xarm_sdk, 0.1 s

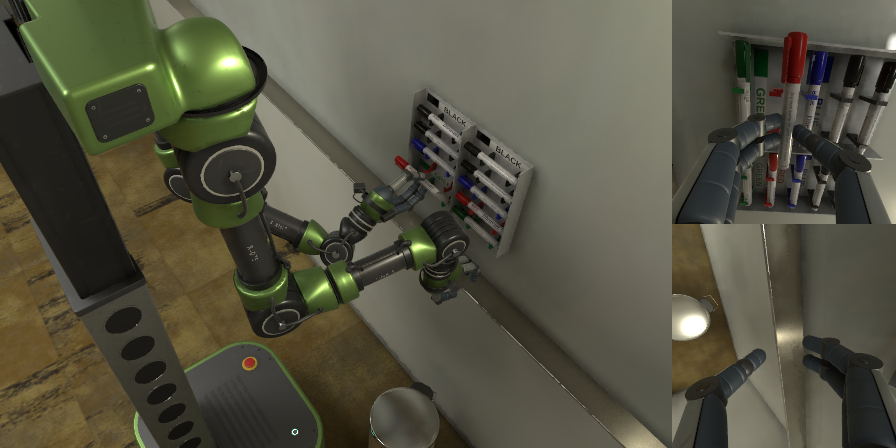R 531 -299 67, 62 0 -79, 79 0 62, 40, tips 0 -29 146, 12 28 147, -12 28 146. L 553 -114 219, 100 1 1, -1 0 100, 9, tips 0 17 144, 12 -10 146, -12 -10 146. Base. Camera -122 -797 1153, 36 55 -75, 82 -57 -2
right.set_servo_cartesian([531.2, -299.4, 66.6, 142.0, 0.1, 90.1])
right.set_gripper_position(268)
right.move_thumb(0.0, -28.8, 145.7)
right.move_index(11.5, 28.5, 146.7)
right.move_middle(-11.5, 27.7, 146.5)
left.set_servo_cartesian([552.6, -113.9, 218.9, 89.7, -0.1, 90.3])
left.set_gripper_position(62)
left.move_thumb(0.0, 16.7, 144.3)
left.move_index(11.5, -9.6, 145.7)
left.move_middle(-11.5, -9.5, 145.5)
base.move(0.0, 0.0, 0.0)

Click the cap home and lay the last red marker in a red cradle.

right.set_servo_cartesian([531.2, -299.0, 66.7, 142.0, 0.1, 90.1])
right.set_gripper_position(269)
right.move_thumb(0.0, -28.7, 145.7)
right.move_index(11.5, 29.0, 146.7)
right.move_middle(-11.5, 27.9, 146.4)
left.set_servo_cartesian([569.1, -115.5, 218.7, 89.7, -0.1, 90.3])
left.set_gripper_position(0)
left.move_thumb(0.0, 1.0, 138.1)
left.move_index(11.5, 3.5, 139.9)
left.move_middle(-11.5, 4.2, 138.8)
base.move(0.0, 0.2, 0.0)
